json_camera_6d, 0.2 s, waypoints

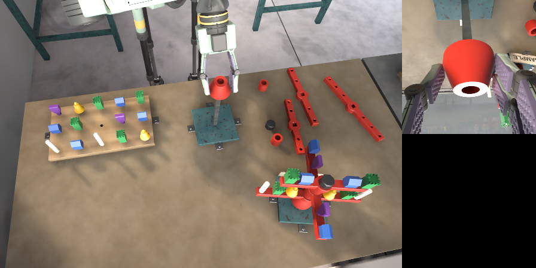R 48 -124 698, 12 83 55, 98 -18 6, 56. Camera 776, 2 -46 -89
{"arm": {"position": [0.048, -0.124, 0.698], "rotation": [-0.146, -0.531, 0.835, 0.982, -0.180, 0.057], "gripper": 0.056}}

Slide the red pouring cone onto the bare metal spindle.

{"arm": {"position": [0.047, -0.113, 0.717], "rotation": [-0.147, -0.535, 0.832, 0.982, -0.180, 0.058], "gripper": 0.047}}
